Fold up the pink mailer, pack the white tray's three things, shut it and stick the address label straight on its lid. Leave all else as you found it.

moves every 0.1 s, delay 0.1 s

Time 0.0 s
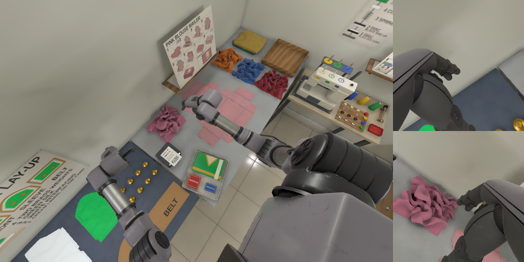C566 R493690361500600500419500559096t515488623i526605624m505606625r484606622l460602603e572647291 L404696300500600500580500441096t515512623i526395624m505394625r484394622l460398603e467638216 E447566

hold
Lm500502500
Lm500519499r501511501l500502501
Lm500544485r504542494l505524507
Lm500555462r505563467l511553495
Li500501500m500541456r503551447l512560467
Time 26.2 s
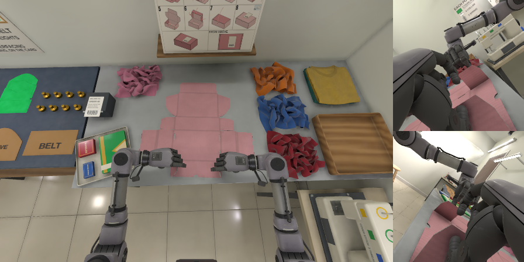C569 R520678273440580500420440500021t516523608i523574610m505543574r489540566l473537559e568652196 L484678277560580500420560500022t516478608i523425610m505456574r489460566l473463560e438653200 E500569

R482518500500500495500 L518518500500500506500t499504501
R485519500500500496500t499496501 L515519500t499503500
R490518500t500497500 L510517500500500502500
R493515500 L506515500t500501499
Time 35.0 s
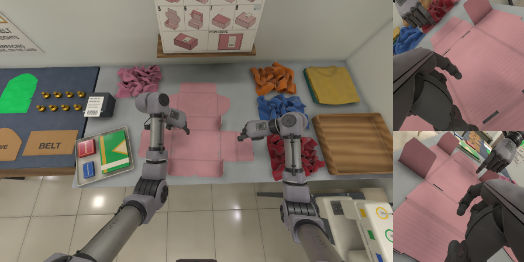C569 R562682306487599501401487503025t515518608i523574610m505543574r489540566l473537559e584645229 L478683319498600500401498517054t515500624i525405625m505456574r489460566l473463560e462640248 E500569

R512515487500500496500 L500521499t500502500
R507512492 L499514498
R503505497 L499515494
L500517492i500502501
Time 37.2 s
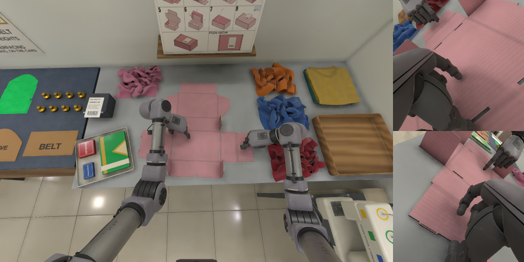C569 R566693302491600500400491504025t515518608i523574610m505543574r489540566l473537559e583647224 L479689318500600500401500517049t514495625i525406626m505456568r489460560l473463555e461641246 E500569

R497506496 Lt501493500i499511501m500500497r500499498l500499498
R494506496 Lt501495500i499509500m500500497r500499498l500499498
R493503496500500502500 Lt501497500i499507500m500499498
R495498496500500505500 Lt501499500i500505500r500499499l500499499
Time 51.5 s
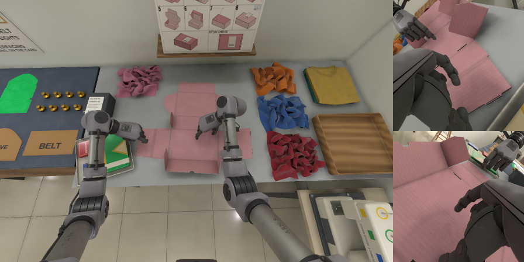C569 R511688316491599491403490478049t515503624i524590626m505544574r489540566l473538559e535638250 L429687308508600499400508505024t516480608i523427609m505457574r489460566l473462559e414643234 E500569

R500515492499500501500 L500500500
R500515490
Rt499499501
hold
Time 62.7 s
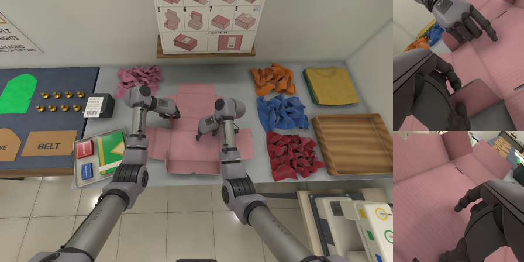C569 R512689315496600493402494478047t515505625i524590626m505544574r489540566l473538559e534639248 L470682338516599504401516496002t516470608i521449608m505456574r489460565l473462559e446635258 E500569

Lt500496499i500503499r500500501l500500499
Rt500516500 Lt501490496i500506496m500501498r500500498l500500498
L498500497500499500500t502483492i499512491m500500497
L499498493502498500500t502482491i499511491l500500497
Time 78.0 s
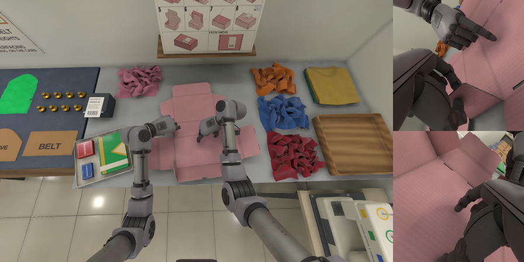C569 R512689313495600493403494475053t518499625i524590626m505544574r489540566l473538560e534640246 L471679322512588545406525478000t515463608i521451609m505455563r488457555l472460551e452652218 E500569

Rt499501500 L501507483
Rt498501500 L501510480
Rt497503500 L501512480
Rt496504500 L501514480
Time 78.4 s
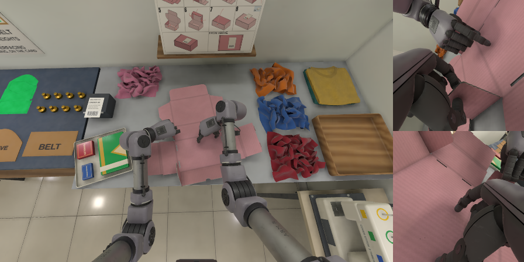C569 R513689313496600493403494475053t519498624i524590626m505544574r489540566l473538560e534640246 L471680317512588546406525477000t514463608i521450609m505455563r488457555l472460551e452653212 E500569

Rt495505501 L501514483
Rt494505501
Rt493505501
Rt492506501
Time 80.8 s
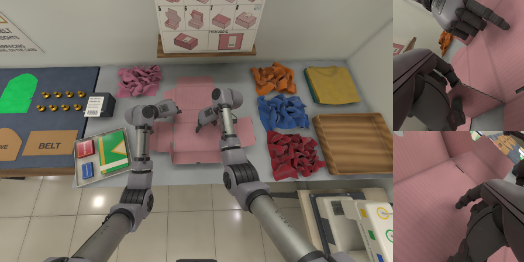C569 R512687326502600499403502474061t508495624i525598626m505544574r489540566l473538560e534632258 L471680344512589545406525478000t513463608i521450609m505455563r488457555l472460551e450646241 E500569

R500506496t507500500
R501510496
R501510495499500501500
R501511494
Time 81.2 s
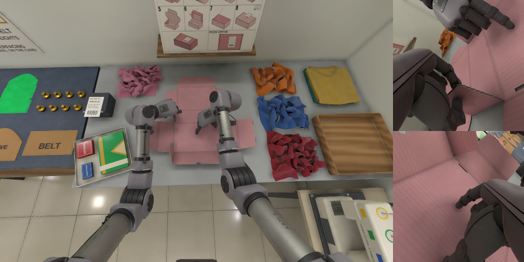C569 R512689325502600500404502474061t514495624i525598625m505544574r489540566l473538560e533633256 L471681344513589545406525478000t513463608i521450609m505455563r488457555l472460551e450646240 E500569

R500514492i500499500
R500514491499500499500
hold
Rt501501501i500499501
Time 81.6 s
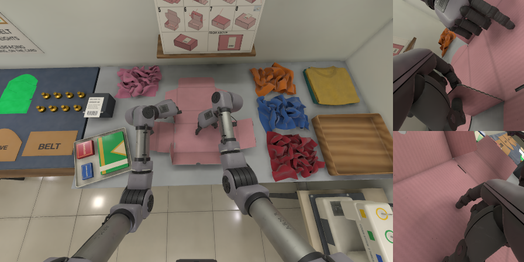C569 R512690325500600499403500475061t514494624i525598625m505544574r489540566l473538560e534634256 L471681344513589545406525478000t514463608i521450609m505455563r488457555l472460551e450646240 E500569

hold
L499502498
R500515490 L499501496500497500500
R500517489t502501500 L498499494500495500500
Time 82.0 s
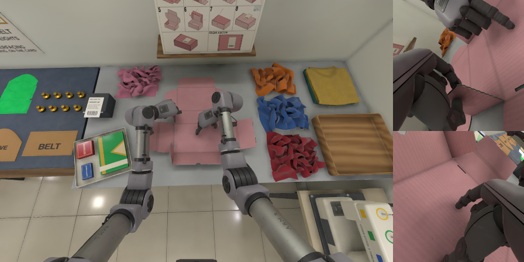C569 R512690325500600499403500474061t514495625i525597626m505544574r489540566l473538560e534634255 L471681344512588545406525476000t513463608i521451609m505455563r488457555l472460551e450646239 E500569

L499497489500496499500
L499496485
L500497482
L501498480
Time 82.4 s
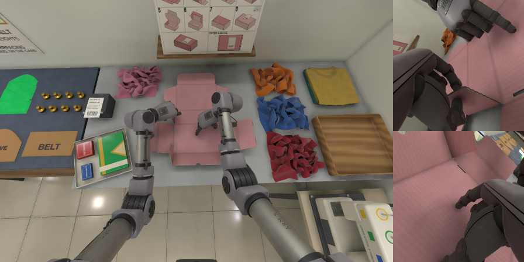C569 R512690324500600499403500474061t514495624i525598626m505544574r489540566l473538560e534634255 L471679340511588546407526473000t513463608i521451609m505455563r488457555l472460551e451648234 E500569

R500517490 L502500479
Rt503501500 L502502480
L501504479
L501507478
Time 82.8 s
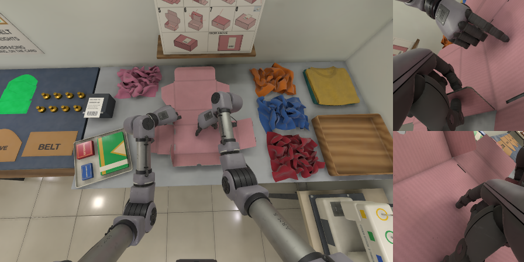C569 R512690324500600499404500473061t514495624i525599626m505544574r489540566l473538560e534634255 L472678334511588547407526473000t511462608i521451609m505455563r488457555l472460551e453650228 E500569

Ri500497500 L501507483
Rt504501501 L500507488
hold
hold
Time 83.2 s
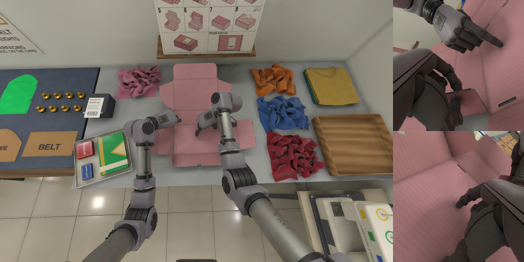C569 R512690324500600499404500473061t514495624i525598625m505544574r489540566l473538560e534634255 L472678332511588547407526473000t510462608i521451609m505455562r488457555l472460551e453651226 E500569

Ri500497501 L500508488498500500500
L500509484498499500500
Ri500496502 L500510482498498500500
L500511481
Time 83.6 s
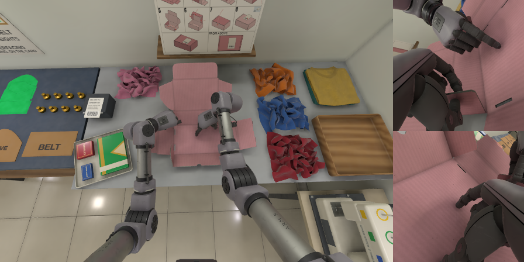C569 R512690324500600499404500472061t515495624i525599625m505544574r489540566l473538560e534634255 L472679330510587547408526471000t510462608i521451609m505455561r488457555l472460551e454651223 E500569

L500513479
Ri500495501 L500516478
Rt502504501i500496501 L501518478
Rt501508501i500493501m500500498r500500498l500500498 L501518480
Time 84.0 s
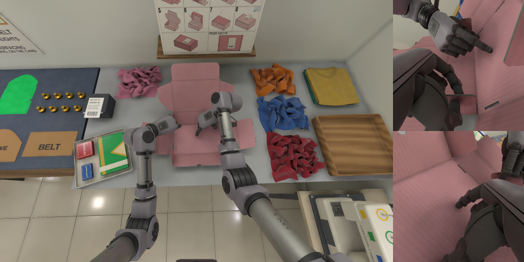C569 R512690324500600498404500472061t515495624i525598626m505544574r489540566l473538560e534634255 L472680324509587548408526471000t509462608i521452609m505454560r488457555l472460551e455652217 E500569

Rt500513502i499489502m500500497r500500497 L501516485497500500500
Ri499488502m500500497l500500497
Ri499488502m500500497r500500497
Rm500500497r500500497l500500498
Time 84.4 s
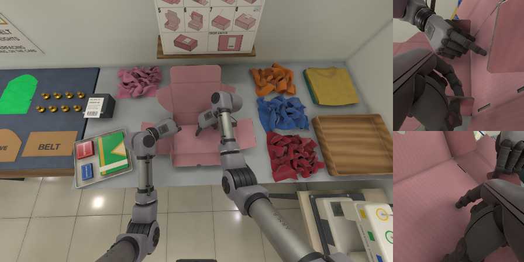C569 R512690324500600499404500473060t514496625i525599626m505544571r489540563l473538557e534634255 L472681322509587549408526471000t509463609i521453609m505455561r488456555l472460551e456652215 E500569

R499514491t502517502i499483502m500500497l500500498 L500514492
R499497492499498499500t502528501i498472501m500500497r500500497l500500498 L500515490
R501479492498497501500t502534500i497466500m500500497l500500498 L501517487
R510467489500503503500t502525497i498476497m500500497r500501497l500501498 L502518487
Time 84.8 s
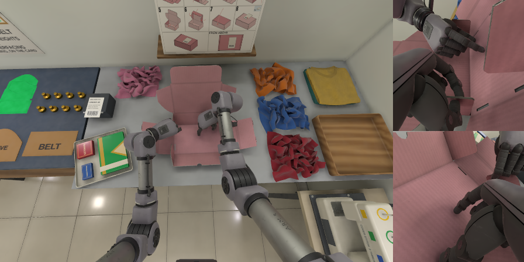C569 R512686322500600497404499471024t515520626i523573627m505544567r489540559l473538554e534634255 L472682321509587549408526471000t509463609i521453609m505455562r488457555l472460551e456652214 E500569

R519466483502509505500t501515495i499487495m500500497r500501497l500501498 L503518491
R522471478503513508500t499477498i502522498m500500508r500499507l500500506 L502518491
R520475477502514511500t499477495i502522495
R519478477500512511500t499483490i501515490 L501516494
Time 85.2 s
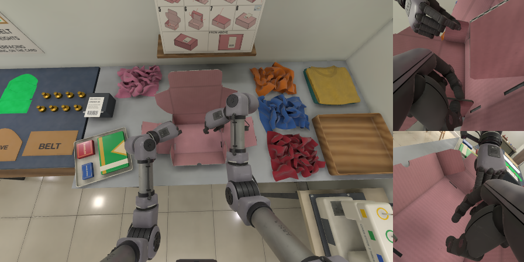C569 R519672315489599502401489487032t515515623i524580624m505543572r489539563l473538558e540643244 L472683318509587549408526471000t509464609i521453609m505455562r488457554l472460551e457652211 E500569

R518480476499508509500t500501485i500497486 L501515497
R518486470499505506500t500507489i499492490 L501515496
R519492463500504505500t500507496i499494497 L500516496
R520495458501505506500i500495499m500500499r500501499l500500499
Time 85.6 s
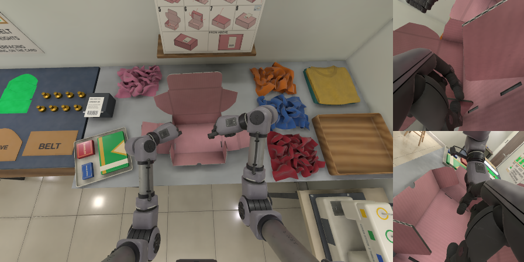C569 R527666303479598504402479496027t515518609i523575610m505544574r489540566l473538560e552650230 L472684318509586550408526471000t509464609i521453608m505455562r488457554l472460551e457652210 E500569

R519496460502506507500t500503499i500499499m500500501r500500501l500499500 L501516496
R512497473502504505500i500498499r500500501
Rt501507497i500493497m500500499r500500499l500500499
R499500499t500499500i500499500m500499500r500501500l500501500
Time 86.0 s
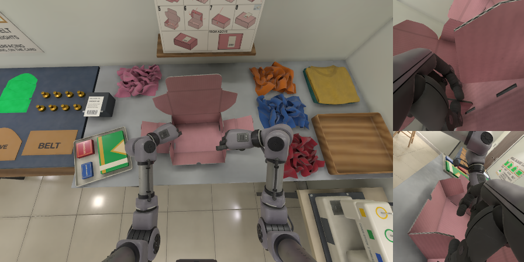C569 R531664292474596508404473501021t516522608i523571609m505544574r489540566l473537559e564652217 L472685317509586550408526471000t509464610i521454608m505455562r488457554l472460551e457652210 E500569

Rt500501500i500498500m500500499
Rt499498501i500503501m500500501r500500501l500500501
hold
R501500501
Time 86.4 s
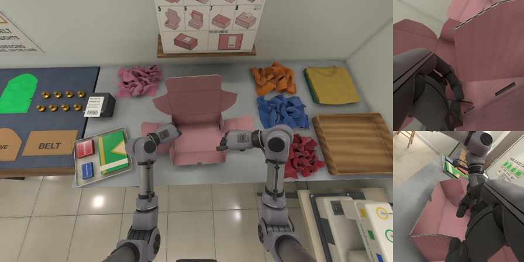C569 R531664292473596508404473501020t515522608i523571609m505544574r489540566l473538560e565652217 L472685317509586550408526471000t509464610i521454608m505455562r488457554l472460551e457652210 E500569

hold
hold
hold
R501505500t500502500i500499500 L501515498500501499500
R502510501500499500500 L501517496504501500500
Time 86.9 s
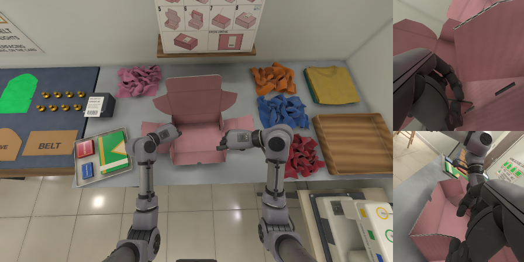C569 R531665293473596508404473501021t515522608i523572609m505544574r489540566l473538560e565652217 L472685317509586550408526472000t509464610i521454608m505455562r488457554l472460551e457653209 E500569

R502516500t501506499i500495499m500500498r500500498l500500498 L500516496502500500500
R501521499t500501500i500498500m500500499r500499500l500500499 L500513497498500499500
R500523499t501502499i500497499r500500499
R500522499t500497501i500501501m500500501r500500501l500500501 L500511499
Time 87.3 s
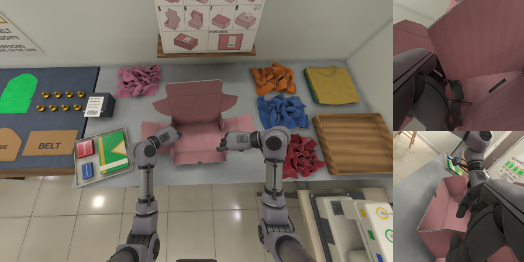C569 R532672293473596507404473500015t516525608i523568609m505544573r489540565l473538559e564653215 L472686317508582557407527474000t509464610i521454608m505455563r488457554l472460551e456653206 E500569

R500514499t500498501
hold
R500505499t500503500i500497500
Rt500505500i500495500
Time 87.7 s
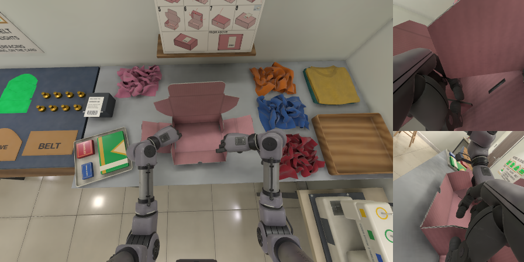C569 R532675293473596508404473500018t516523609i523569610m505544570r489540566l473538559e564653214 L472686317508582557407527474000t509464610i521454608m505455563r488457554l472460551e456653206 E500569

hold
Rt500503500i500495500
Ri500495500
Rt500501499i500495500
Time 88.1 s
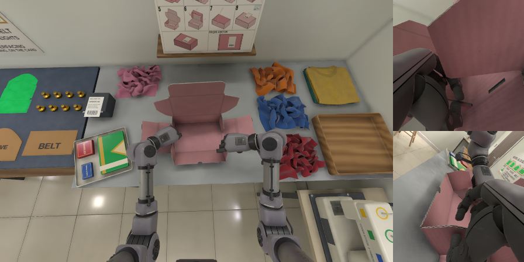C569 R532675293473596508404473500010t516529609i522563610m505544570r489540566l473538559e564653214 L472686317508582557407527474000t509464610i521454608m505455563r488457554l472460551e456653206 E500569

Rt500502500i500495500
Rt500503500i500495500
Rt500504500i500495500
Rt500504500i500495500
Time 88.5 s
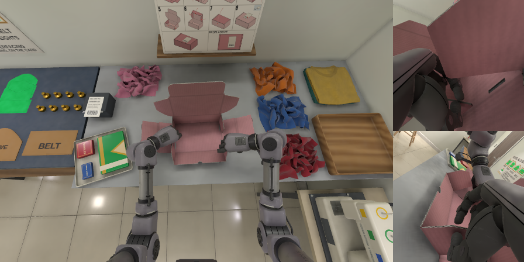C569 R532675293473596508404473500004t516531609i522556610m505544570r489540566l473538559e564653214 L472686317508582557407527474000t509464610i521454608m505455563r488457554l472460551e456653206 E500569

Rt500504500i500495500
Rt500501499i500499499
Rt501507496i500495496m500500502r500500498l500500499
Rt501513493i499491492m500500499r500500497l500500497
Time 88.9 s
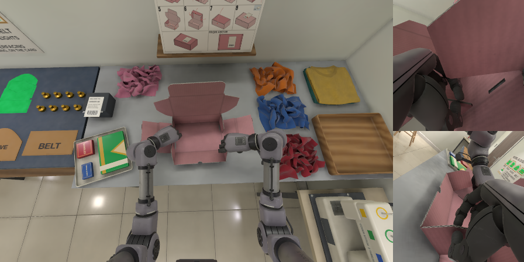C569 R532675293473596508404473500000t516533609i521552609m505544570r489540566l473538559e564653214 L472686317508582557407527474000t509464610i521454608m505455563r488457554l472460551e456653206 E500569

Rt502518490i499487490m500500498r500500497
Ri499490493m500500498r500500497
Rt503519491i499489493m500500497r500500497l500500498
Ri499488493r500500497l500500498
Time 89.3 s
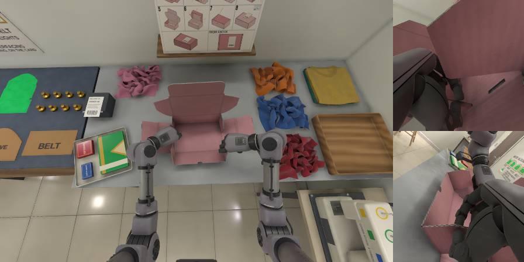C569 R532676293474596508404474500000t515534607i521549606m505545567r489540562l473538557e563653214 L472686317508582557407527474000t509464610i521454608m505455563r488457554l472460551e456653206 E500569

Rm500500498r500500497l500500498
Rt503517492m500500498r500501497l500501498
hold
R498503503499500501500i499487491m500500498r500501498l500501498
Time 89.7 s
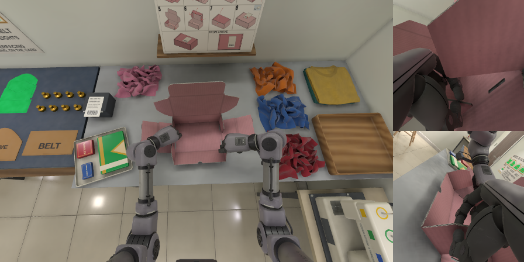C569 R532676293474596508404474500000t515535608i521549607m505545564r488541558l473538554e563653214 L472686317508582557407527474000t509464610i521454608m505455563r488457554l472460551e456653206 E500569

R497502509498501500500
R497503514497501499500
R497505517495501498500r500501499l500501498
R498507516495500498500
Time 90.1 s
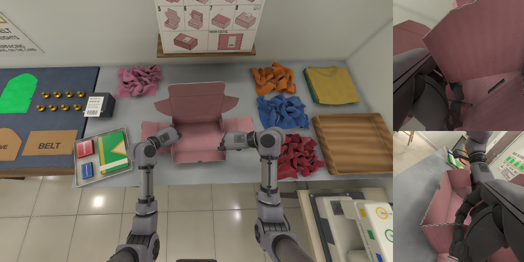C569 R531676297475597505403475503000t516536607i521550607m505545563r488541557l473539552e560652220 L472686317508582557407527474000t509464610i521454608m505455563r488457554l472460551e456653206 E500569

R499508513496499498500
R500508510497500499500
R500509509497500499500t502515494r500501500
R500510508496500498500
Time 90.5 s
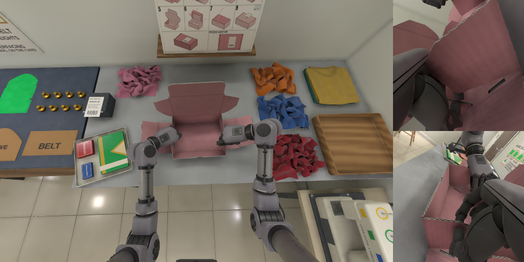C569 R531677302478597500403478505000t516537606i521550607m505545563r488542556l472540551e558651227 L472686317508582556407527474000t509464610i521454608m505455563r488457554l472460551e456653206 E500569

R500510508496500498500i499485490
R501511507496500498500
R501511507496499498500
R501513507495499498500
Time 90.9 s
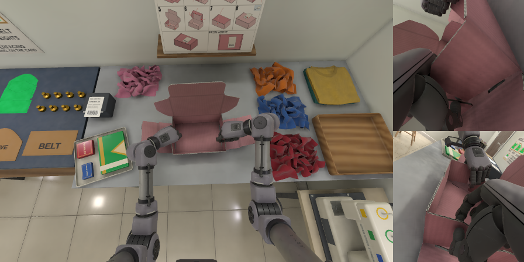C569 R531679306481598494402481506000t516537606i521550607m505545563r488543556l472540551e556649233 L472686317508582557407527474000t509464610i521454608m505455563r488457554l472460551e456653206 E500569

R502516509494500497500
R502517508495500497500
R502516504497499498500t502513495
R502514501498499499500t502515493i499486491
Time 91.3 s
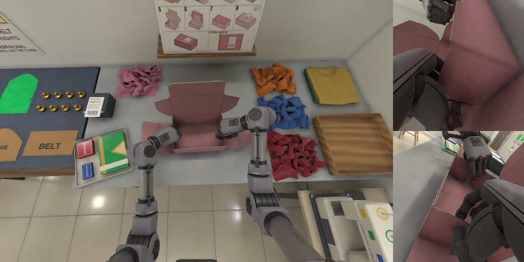C569 R531682311484598488401485506000t516537606i521551607m505545563r488543556l472540551e555646239 L472686317508582556407527474000t509465610i521455608m505455563r488457554l472460551e456653206 E500569

R503513501498500499500
R503513501498500499500
hold
hold
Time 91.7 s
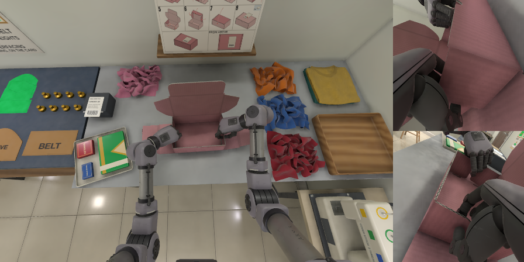C569 R531684311485598486401486506000t517538605i521551608m505546561r488543556l472540550e554646241 L472686317508582556407527474000t509465610i521454608m505455563r488457554l472460551e456653207 E500569

hold
R502509499507501500500
R502508499515501501500
R501507497517501502500
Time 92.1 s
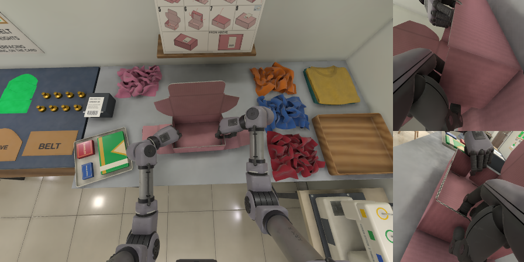C569 R531684312485599497401485506000t517538606i521551608m505546561r488543556l472540551e554648236 L472686317508582556407527474000t509465610i521454608m505455563r488457554l472460551e456653206 E500569

R501506497517502501500
R502506497511508501500
R502506498503514502500
R502507498499518502500
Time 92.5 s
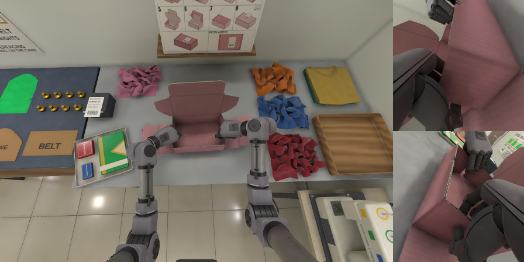C569 R532684313484598514403482515000t517537607i521551608m505547562r488543556l472540551e554651227 L472686317508582556407527474000t509465610i521454608m505455563r488457554l472460551e456653207 E500569

R501507498498518502500
R501507498494512501500
R501508498489505500500
R501508499486502499500
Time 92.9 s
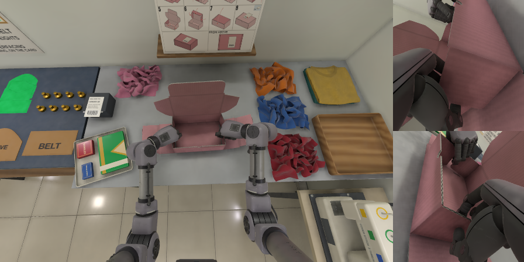C569 R532684312485599508407483532000t515537607i521551609m505546562r488543556l472540551e553651225 L472686317508582556407527474000t509465610i521454608m505455563r488457554l472460551e456653207 E500569

R501508499485502499500
R501509498484501499500
R501509498484501499500
R500510498487500500500t504517491i499483488 L500510499t509480487i499512489
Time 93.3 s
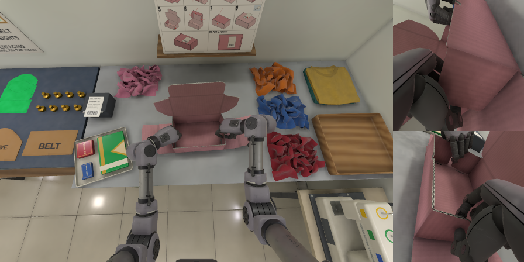C569 R532684312487599490407492537000t514538607i521551609m505546561r488543556l472539549e552649233 L473687317508583556407527474000t510462609i520462601m505455563r488456556l472460551e456653206 E500569

L499509500t509480488i500506497r500501500
L499508499i500503500
hold
L498509499t507486492
L498508499t502495498i500501500r500501500
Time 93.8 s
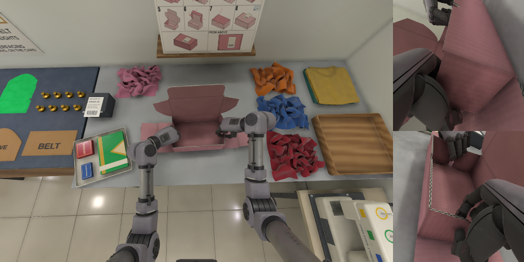C569 R533684313487598488407492537000t514538608i521550609m505546561r488543556l472539549e552649234 L473687317508583555407527474000t510460608i520464600m505455563r488456556l472460551e456653207 E500569

L499507499t500501500i500500499r500500501
L499505498i500499500r500500501
Lt501501499r500500501
L498504498t501501499i500498501r500499500
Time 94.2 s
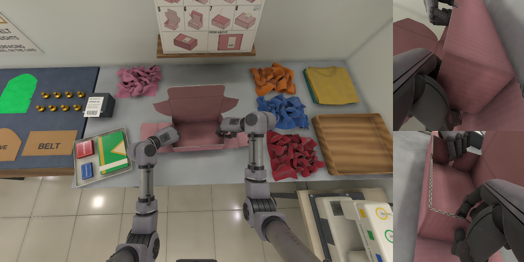C569 R533684313487598488407492537000t514538608i521550609m505546561r488543556l472539549e553649234 L473687317509583555407527474000t508462609i520464600m505455563r488456556l472460551e456653207 E500569

L499504499t501503500i500497502r500500499
L499500500t504507500i501489505m500500502r500501502l500501502
L498497501t505511500i502481507m500500505r500503506l500501504
L498493502t506514500i502478507m500503508r501504508l500501504
